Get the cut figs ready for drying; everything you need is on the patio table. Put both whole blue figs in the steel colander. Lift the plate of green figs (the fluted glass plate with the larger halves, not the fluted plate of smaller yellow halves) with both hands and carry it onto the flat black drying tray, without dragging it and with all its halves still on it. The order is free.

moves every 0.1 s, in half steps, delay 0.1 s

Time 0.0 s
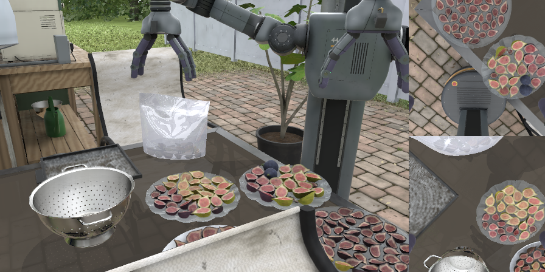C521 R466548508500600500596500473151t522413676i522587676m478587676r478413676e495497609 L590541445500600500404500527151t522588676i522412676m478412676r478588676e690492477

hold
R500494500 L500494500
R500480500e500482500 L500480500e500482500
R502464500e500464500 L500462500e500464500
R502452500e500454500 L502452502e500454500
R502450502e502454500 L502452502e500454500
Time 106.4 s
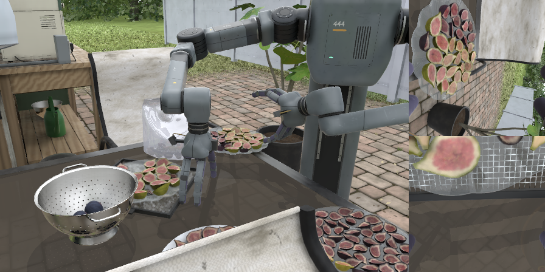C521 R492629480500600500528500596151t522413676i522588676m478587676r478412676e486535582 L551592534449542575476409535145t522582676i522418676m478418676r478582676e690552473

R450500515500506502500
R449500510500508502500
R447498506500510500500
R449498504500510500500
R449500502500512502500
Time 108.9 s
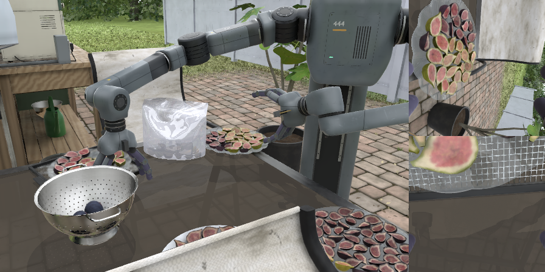C521 R432629484501600500574500567151t522413675i522588676m478587676r478412676e488538571 L551592534449542575476409535145t522582676i522418676m478418676r478582676e690552474

hold
R500498502
hold
Rt500500501
hold
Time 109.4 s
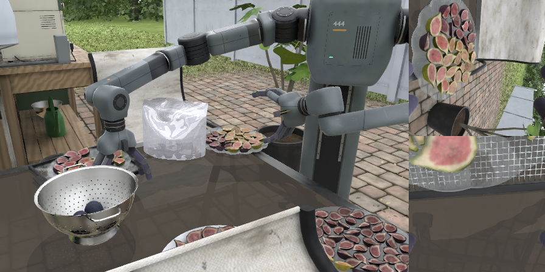C521 R432629485500600500575500567151t523412675i522588676m478587676r478412676e488538571 L551592534449542575476409535145t522582676i522418676m478418676r478582676e690552473

hold
R506496497
R513490495
R520476502t499500500
R523464509
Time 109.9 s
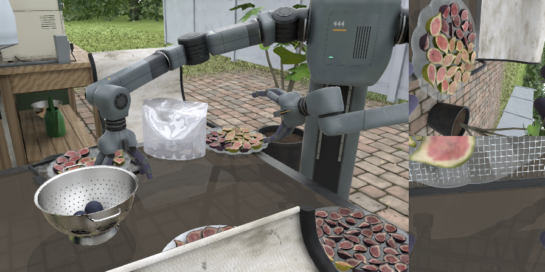C521 R433628484500600500575500566151t523412676i522588676m478587676r478412676e488538572 L551592534449542575476409535145t522582676i522418676m478418676r478582676e690552473

R523456515
R523454515
R517464512
R511478507
hold
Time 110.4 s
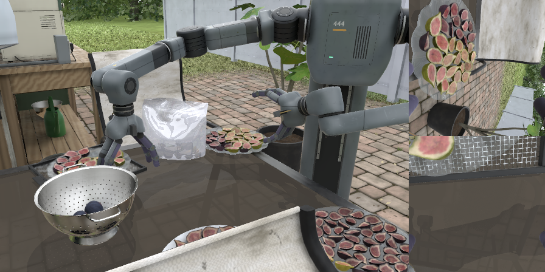C521 R439618487500600500575501566151t522412676i522588676m478587676r478412676e486532581 L551592534449542575476409535145t522582676i522418676m478418676r478582676e690552474

hold
hold
hold
R502498500
R502490500e500490500 L500492500e500488498
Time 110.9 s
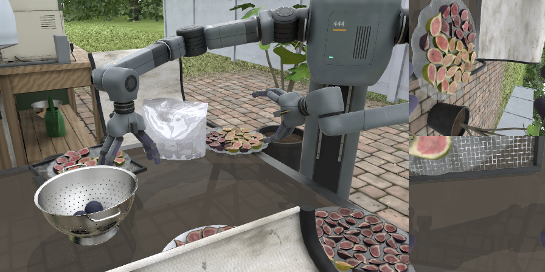C521 R439617488500600500575500566151t522412676i522588676m478587676r478412676e485532581 L551592534449542575476409535145t522582676i522418676m478418676r478582676e690552474

R500476500e500476500 L500476500e500472498
R500462500e500462500 L502460500e500460498
R500450500e500458502 L502450502e500456498
R500450500e500458502 L502452500e500458498
R500458500e500462502 L500458500e500462500
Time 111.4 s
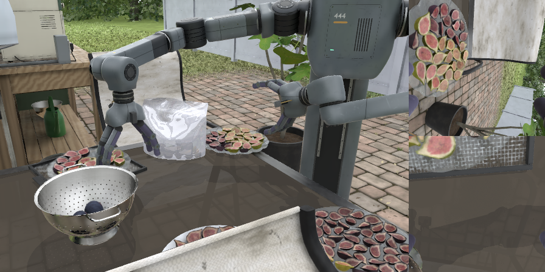C521 R439607488500600500575500566151t522412676i522588676m478587676r478412676e485525581 L551582534449542575476409535145t522582676i522418676m478418676r478582676e690544473

R500462500e500464500 L500464500e500464500
R500468502e500464500 L500468500e500466502
R500462500e500462500 L500462500e500462502
R502458500e500458500 L500458500e500458500
R502458500e500458500 L500460500e500458500
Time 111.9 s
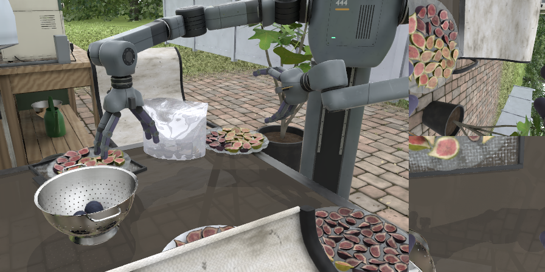C521 R439597488500600500575500566151t522412676i522588676m478587676r478412676e485515582 L551572534449542575476409535145t522582676i522418676m478418676r478582676e690534473

R500470500e500462498 L502470500e500464502
R500484500e500476498 L500484500e500478502
L500498500
hold
hold
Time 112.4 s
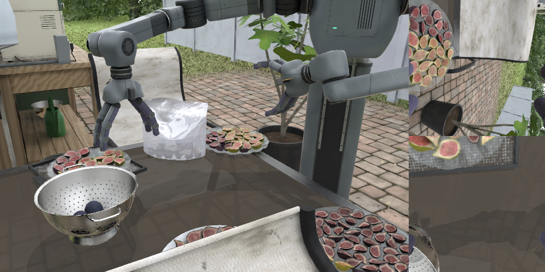C521 R439592488500600500575500566151t522412676i522588676m478587676r478412676e485507581 L551567534449542575476409535145t522582676i522418676m478418676r478582676e690526473

hold
hold
hold
Re502516500
hold
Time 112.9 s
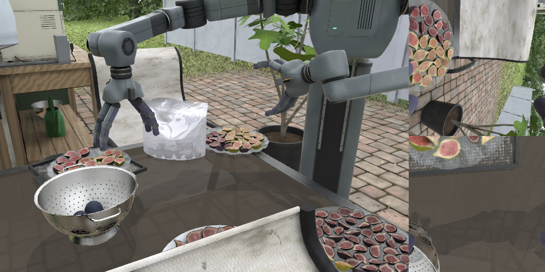C521 R439591488500600500575500566151t522412676i522588676m478587676r478412676e485507581 L551567534449542575476409535145t522582676i522418676m478418676r478582676e690526473

Re504520502
Re504520502
Re504522500
Re504522498
Re506524501
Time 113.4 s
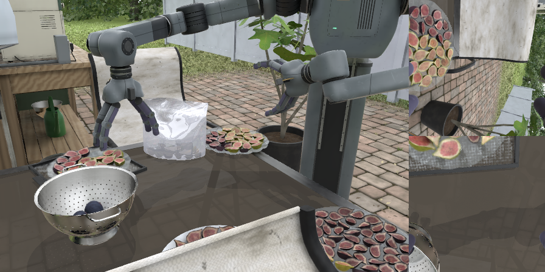C521 R439591488500600500575500566151t522412676i522588676m478587676r478412676e486512582 L551567534449542575476409535145t522582676i522418676m478418676r478582676e690526473

Re506524501
Re506524499
Re506524497
Re508526497
Re510528499
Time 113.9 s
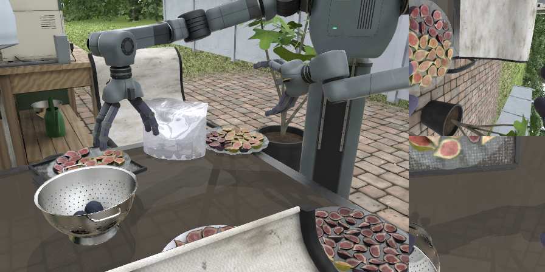C521 R439592488500600500575500566151t522412676i522588676m478587676r478412676e488519582 L551567534449542575476409535145t522582676i522418676m478418676r478582676e690526473

Re511530495
Re511530493
Re513530493
Re513532491
Re515532490
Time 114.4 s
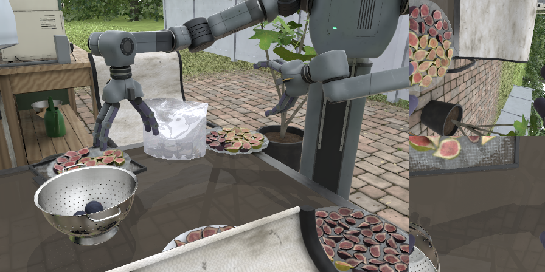C521 R439592488501600500575500566151t522412676i522588676m478587676r478412676e491527581 L551567534449542575476409535145t522582676i522418676m478418676r478582676e690526473

Re513526491
hold
hold
hold
R503492506500498502500t500506499i500494500m500494500r500506500
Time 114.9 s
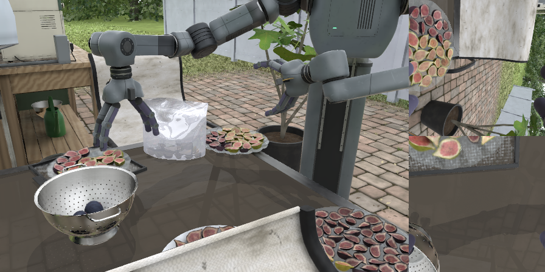C521 R439592488500600500575500566151t522412676i522588676m478587676r478412676e493532579 L551567534449542575476409535145t522582676i522418676m478418676r478582676e690526473

R508480517498496502500t500512499i500488500m500488500r500512500
R512462534496492502500i500489500m500489500r500512500
R519448544494490501500t500509500i500489500m500489500r500511500e490478571
R523442547494488501500t500506501i500496500m500496500r500504500e494478572
R521444547494488501500t500506501i500496500m500496500r500504500e499486564
